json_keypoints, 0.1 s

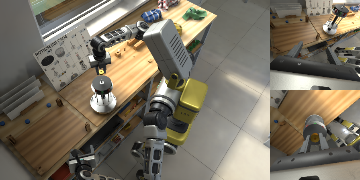R 445 45 313, 0 0 -100, -70 -71 0, 29. L 312 460 252, 53 -62 -57, -76 -65 0, 80. Base. Camera -10 722 1276, 20 -55 -81, -90 -42 7
{"right": {"points": [445.7, 45.3, 433.0, 462.3, 62.3, 312.9, 428.1, 27.9, 313.1]}, "left": {"points": [248.3, 535.2, 320.9, 273.9, 428.1, 251.7, 350.1, 492.7, 252.1]}, "base": [0.0, 0.0, 0.000]}

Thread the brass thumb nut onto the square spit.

{"right": {"points": [447.3, 54.1, 427.3, 461.0, 67.9, 307.3, 433.8, 40.6, 307.3]}, "left": {"points": [248.3, 534.8, 321.1, 273.9, 427.7, 252.0, 350.2, 492.3, 252.4]}}
